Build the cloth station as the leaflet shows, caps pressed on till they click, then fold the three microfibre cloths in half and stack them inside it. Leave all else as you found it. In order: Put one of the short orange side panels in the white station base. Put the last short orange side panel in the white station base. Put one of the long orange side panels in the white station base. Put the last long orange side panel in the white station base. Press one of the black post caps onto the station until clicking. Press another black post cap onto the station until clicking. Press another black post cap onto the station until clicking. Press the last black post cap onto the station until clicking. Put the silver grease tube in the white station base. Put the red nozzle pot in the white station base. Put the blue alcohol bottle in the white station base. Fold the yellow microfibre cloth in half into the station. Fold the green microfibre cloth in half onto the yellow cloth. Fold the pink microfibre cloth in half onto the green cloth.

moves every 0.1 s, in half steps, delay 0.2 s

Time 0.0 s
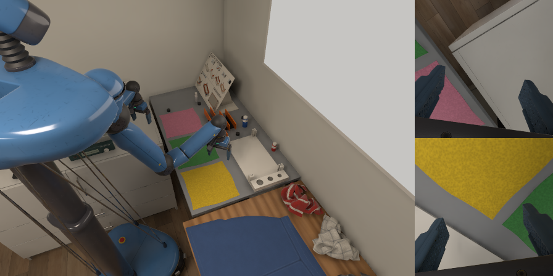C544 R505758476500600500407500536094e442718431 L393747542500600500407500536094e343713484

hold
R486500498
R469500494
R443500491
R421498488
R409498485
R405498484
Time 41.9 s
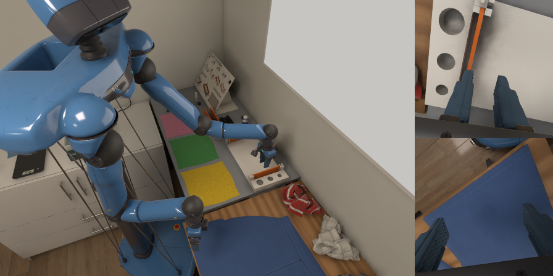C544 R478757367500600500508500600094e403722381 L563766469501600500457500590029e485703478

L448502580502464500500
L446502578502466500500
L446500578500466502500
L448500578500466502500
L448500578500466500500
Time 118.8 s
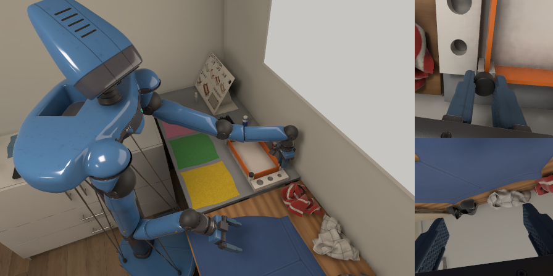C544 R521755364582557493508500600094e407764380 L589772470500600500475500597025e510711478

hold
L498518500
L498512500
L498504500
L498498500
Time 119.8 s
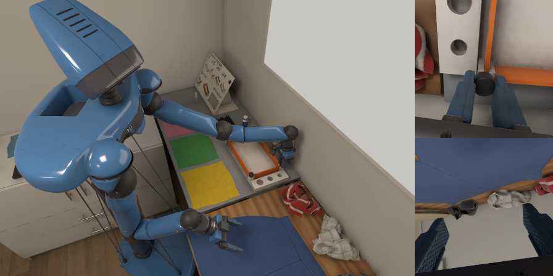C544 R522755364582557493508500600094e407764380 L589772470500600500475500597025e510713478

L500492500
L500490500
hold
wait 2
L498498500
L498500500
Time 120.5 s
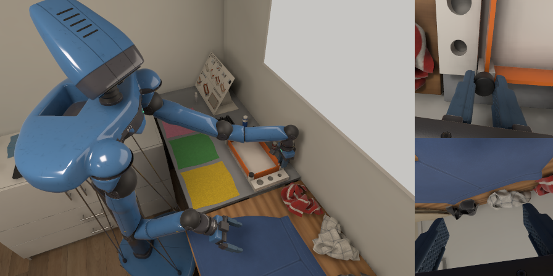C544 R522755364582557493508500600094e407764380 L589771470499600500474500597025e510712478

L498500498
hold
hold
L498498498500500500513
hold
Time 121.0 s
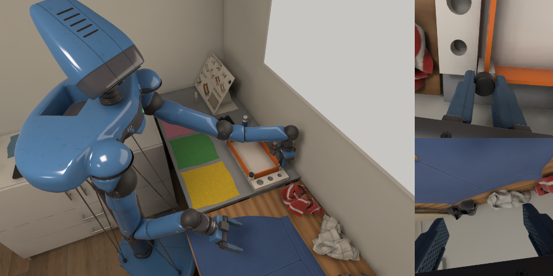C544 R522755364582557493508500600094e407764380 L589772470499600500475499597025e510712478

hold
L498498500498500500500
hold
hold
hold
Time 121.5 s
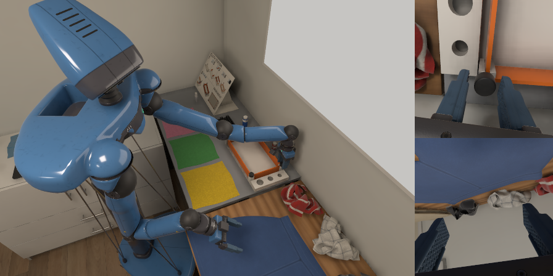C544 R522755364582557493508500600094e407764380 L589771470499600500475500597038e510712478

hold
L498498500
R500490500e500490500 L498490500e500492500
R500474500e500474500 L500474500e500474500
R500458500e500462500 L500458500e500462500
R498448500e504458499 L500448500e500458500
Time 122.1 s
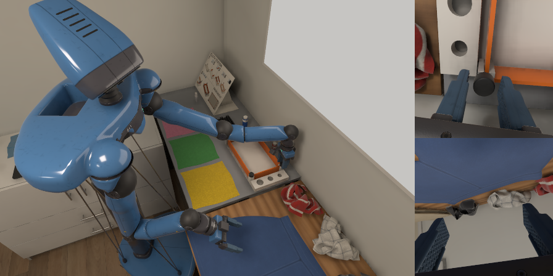C544 R522755364582557493508500600094e407763380 L589770470499600500475500597038e510711478

R498448500e506460499 L500448500e500458500
R500458500e500460500 L500456500e500460500
R500464500e496460501 L500464500e500460500
R500470500e492458501 L500470500e500462500
R500484500e492470501 L500482500e500474500
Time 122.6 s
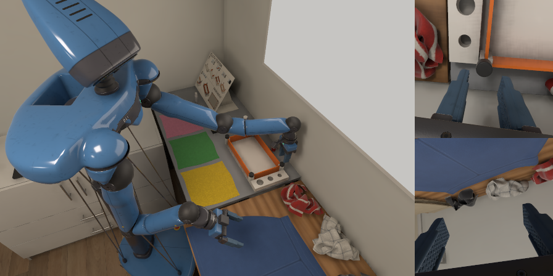C544 R522741364582557493508500600094e408750380 L589757470499600500475500597038e510698478

hold
hold
R500498500
hold
L498500502
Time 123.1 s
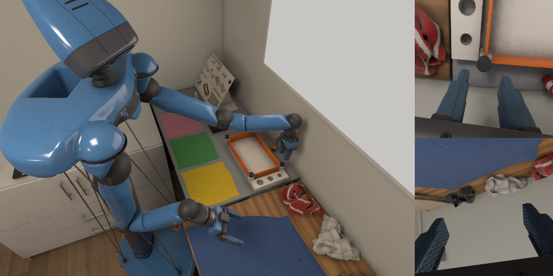C544 R522738364582557493508500600094e407746380 L589754470499600500475500597038e510694478

L488500515500498498500
L478500533503496494500
L462502558503496490500
L448502574503494488500
L441502583506492487500
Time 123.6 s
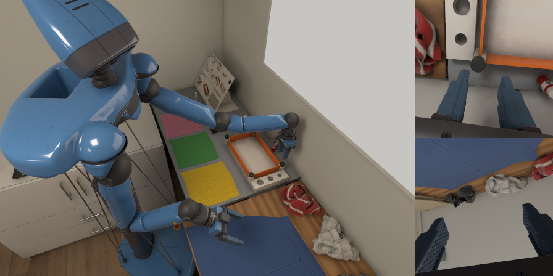C544 R522738364582557493508500600094e407746380 L586754475502600501473500596038e503707481

L441502585506492487500
L441504587506492487500
L441504587506492487500
L441502587506492487500
L441502587506492487500
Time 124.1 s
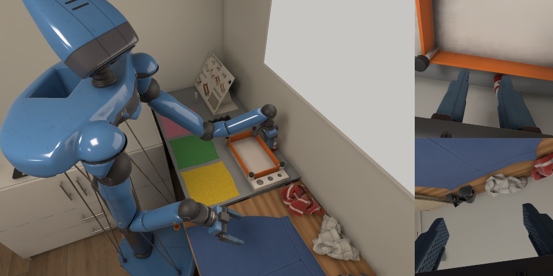C544 R522738364582557493508500600094e407746380 L571755496514599505467500594038e488724489

L441502585506492487500
L441502585505490489500
L439504585505488491500
L435504583503484494500
L431504582502480498500
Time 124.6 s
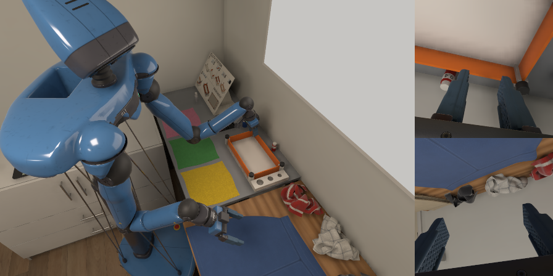C544 R522738364582557493508500600094e407746380 L553755522527595512458500591038e467737497

L431506580502478500500
L431506580502478500500
L431504580502480500500
L429504580502480500500
L431504580502478500500
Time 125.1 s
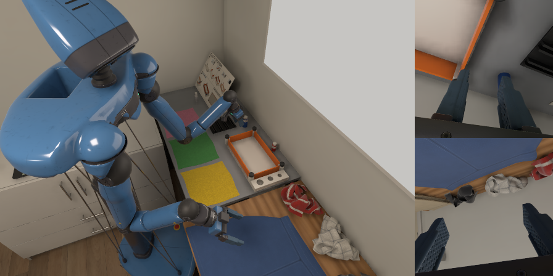C544 R522738364582557493508500600094e407746380 L536757542527595518443500582038e458740501

L431504580502478500500
L431504580502478498500
L429506580500478498500
L429506580500480500500
L433504582502478500500
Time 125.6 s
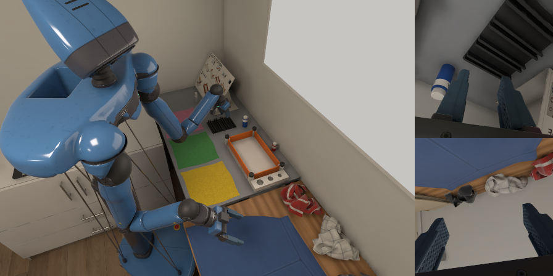C544 R522738364582557493508500600094e407746380 L515758567523594525426500568038e449742506

L435504583502476500500
L435504585502474500500
L437504587502474500500
L439506587500474500500
L439504587500472500500
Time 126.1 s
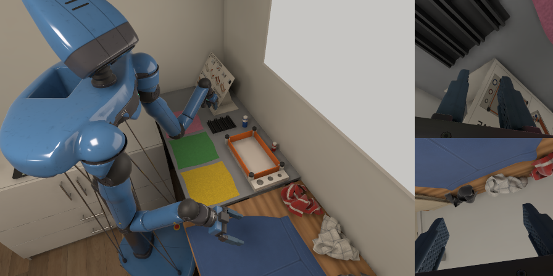C544 R522738364582557493508500600094e407746380 L498759588518594529415500552038e446741512

L441504587502472502500
L441506587502472502500
L447506588500474500500
L454504593500478500500
L461504598502482500500
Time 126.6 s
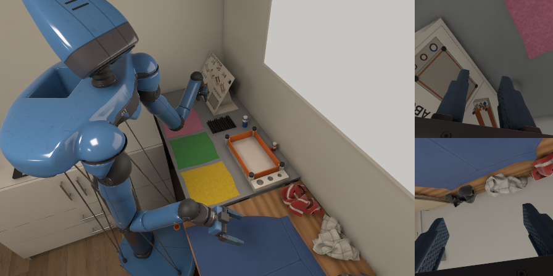C544 R522738364582557493508500600094e407746380 L481761612509594533404500528038e445736525

L467506599502484500500
L475504584502488500500
L484502563502492500500
L492500535
L499498512500498500500
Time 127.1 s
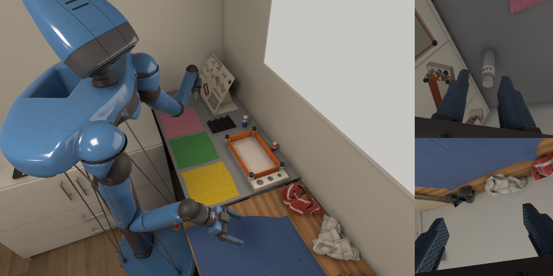C544 R522738364582557493508500600094e407746380 L470763637504594534401500511038e445725543

hold
hold
hold
hold
L502514502
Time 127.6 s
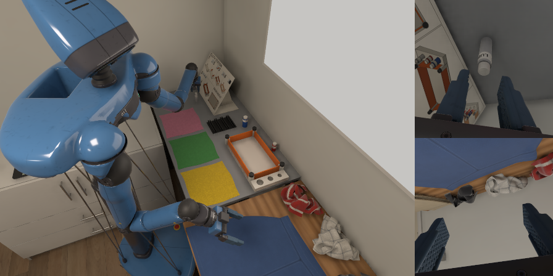C544 R522738364582557493508500600094e407746380 L469763642503594534400500509038e445721546

L502526502
L502530500
L502530500
L502530500
L500528500
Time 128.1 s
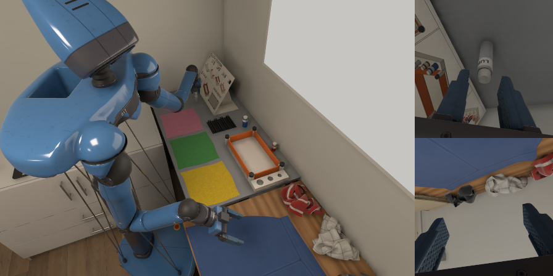C544 R522738364582557493508500600094e407746380 L469768642503594534400500509038e445722546

L500516500
hold
L500500500
hold
L500500498500500500494
L500498500
hold
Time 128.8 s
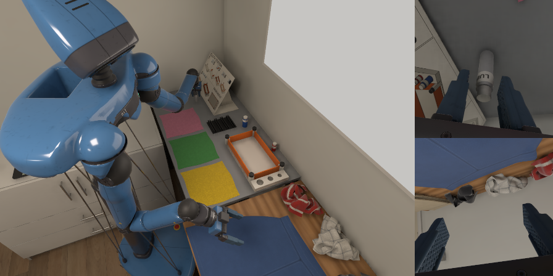C544 R522738364582557493508500600094e407746380 L469774643503594534400500509038e445722546

hold
L498500500500500500494
hold
L500500500500500500494
hold
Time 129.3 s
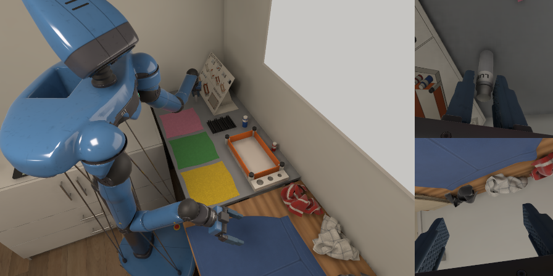C544 R522738364582557493508500600094e407746380 L469774643503594534400500509026e445722546

L500498498500500500494
hold
L500500500500500500494
hold
hold
L500478500
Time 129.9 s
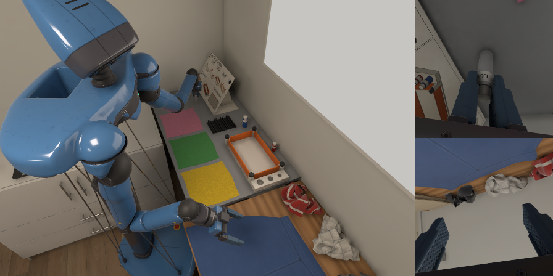C544 R522738364582557493508500600094e407746380 L469774642503594534400500509019e445722546

L499456496
L500442486500502500500
L504438470500504500500
L509450445500508500500
L514470421500512500500
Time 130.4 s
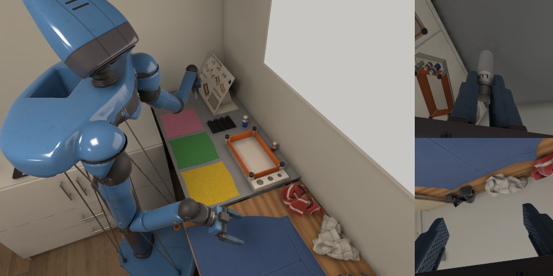C544 R522738364582557493508500600094e407746380 L469764640503594534401500510019e445723545

L517480409500514500500
L518482407498514500500
L522484408498516500500
L527486413498516502500
L539490416498520502500
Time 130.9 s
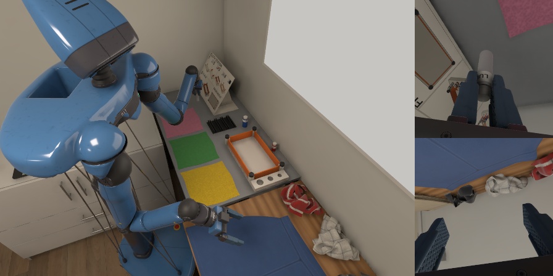C544 R522738364582557493508500600094e407746380 L474756618508594534402500522019e444733531

L550492420500522500500
L556494420500522500500
L558494421498522500500
L558494421498524500500
L558492423500524500500
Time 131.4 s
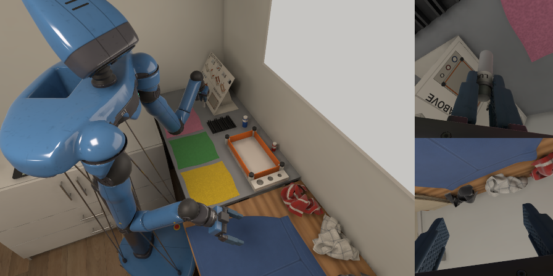C544 R522738364582557493508500600094e407746380 L486753596513594532408499540019e445739518

L556492422500522500500
L558494425498522500500
L560496423498522500500
L560496425500522500500
L560498425500522500500
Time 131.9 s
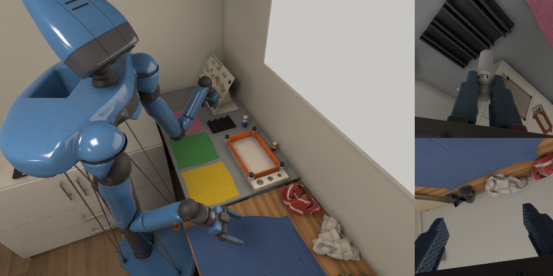C544 R522738364582557493508500600094e407746380 L502751574520594528419499559019e447742509

L562500427498520500500
L562500427498520498500
L562500425498520498500
L560500425500520500500
L562500427500520500500
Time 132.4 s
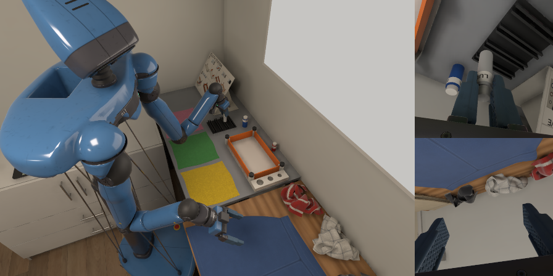C544 R522738364582557493508500600094e407746380 L520751553525594524432500574019e451742503

L562498427498520500500
L562498425498520500500
L562500425500520498500
L560500427500520498500
L560498427498520500500
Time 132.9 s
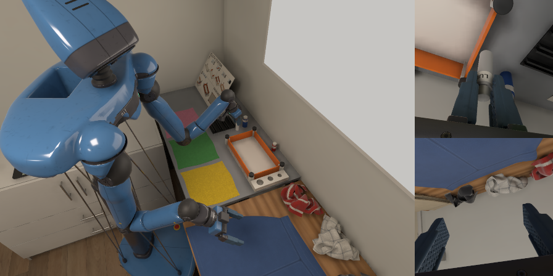C544 R522738364582557493508500600094e407746380 L539751531529594518449499586019e459741497

L560498425498520500500
L560498425500520500500
L556500424500518500500
L552500422498512498500
L548500419498510498500
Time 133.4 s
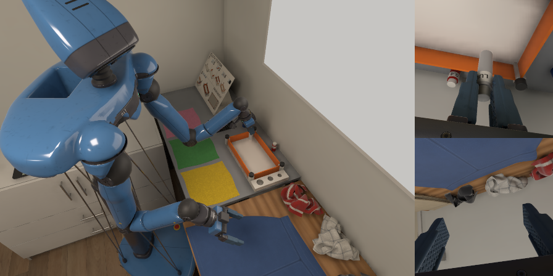C544 R522738364582557493508500600094e407746380 L554751512531594513465499593019e467738493

L547502417500508500500
L547500417500508500500
L547500417500508498500
L544502419500508500500
L546502419498508500500
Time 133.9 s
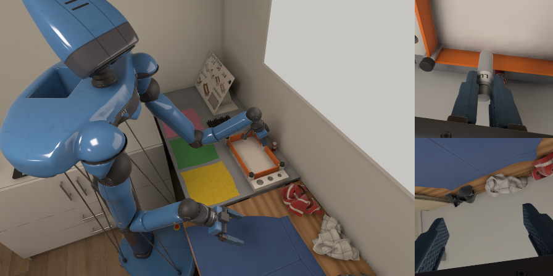C544 R522738364582557493508500600094e407746380 L569751487533594510474499596019e478732484

L547500417498508498500
L547500417500508498500
L544504421500508500500
L534522438498506500500
L523540459498504500500
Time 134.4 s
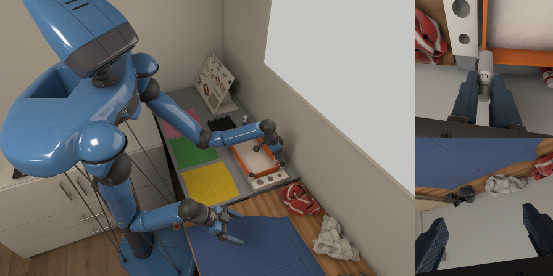C544 R522738364582557493508500600094e407746380 L582752464533594507481499598019e488723474

L513548479
L502544496
L498528502
hold
hold
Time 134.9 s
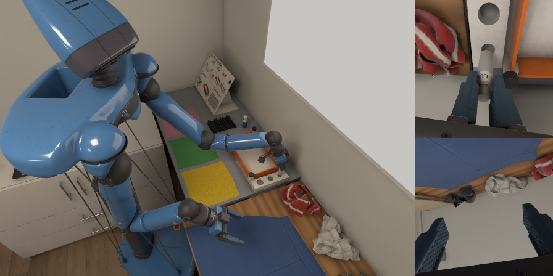C544 R522738364582557493508500600094e407746380 L585763458533594506483500598019e489722472

hold
L502504502
L503508504
L503508504
L500506502
L498504500
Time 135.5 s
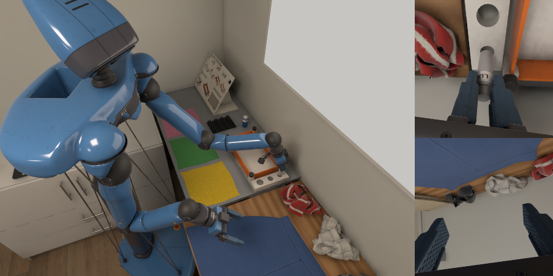C544 R522738364582557493508500600094e407746380 L585764459533594506483500598019e489722472

hold
hold
L500502500
L502504500
L502506500
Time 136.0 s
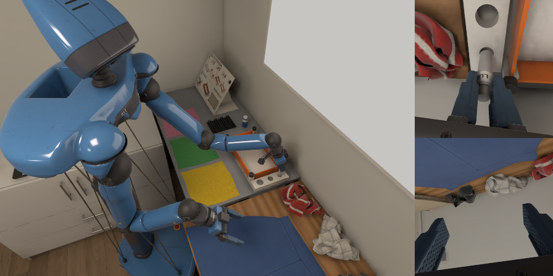C544 R522738364582557493508500600094e407746380 L585765459533594506483500598019e488722472

L500506500
L498508500
L498508500
hold
hold
